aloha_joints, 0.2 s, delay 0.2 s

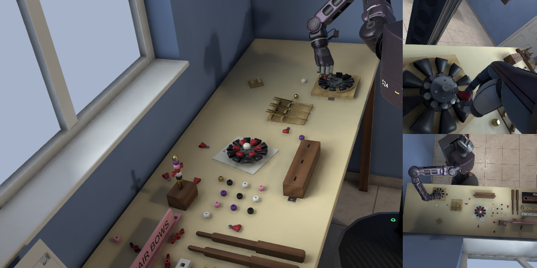R joints 53 127 -99 113 141 -62 -126, 111 -419 57, 1 0 -100, 16 99 0, 8, tips 13 23 104, 13 50 105, 5 37 60, -8 34 53, -17 34 48. Torso joints 627. Base. Camera 946 1152 1021, -16 -82 -55, -95 28 -13
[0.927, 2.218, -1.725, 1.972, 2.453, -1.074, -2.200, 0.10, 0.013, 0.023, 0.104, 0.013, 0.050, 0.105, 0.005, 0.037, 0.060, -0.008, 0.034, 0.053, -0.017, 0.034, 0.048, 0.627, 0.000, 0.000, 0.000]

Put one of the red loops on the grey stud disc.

[0.928, 2.209, -1.734, 1.968, 2.448, -1.066, -2.201, 0.00, 0.013, 0.026, 0.104, 0.013, 0.048, 0.104, 0.005, 0.037, 0.060, -0.008, 0.034, 0.053, -0.017, 0.034, 0.048, 0.627, 0.000, 0.000, 0.000]
